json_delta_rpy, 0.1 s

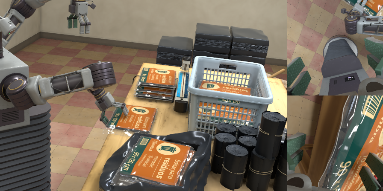R 561 -236 787, 44 -45 -78, 55 -56 63, 112. L 428 -35 1224, 0 0 -100, 0 -100 0, 112. Camera -542 -1803 1713, 58 72 -38, 80 -60 8

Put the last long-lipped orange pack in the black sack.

{"right": {"position": {"x": 0.1, "y": -0.1, "z": -2.9}}}
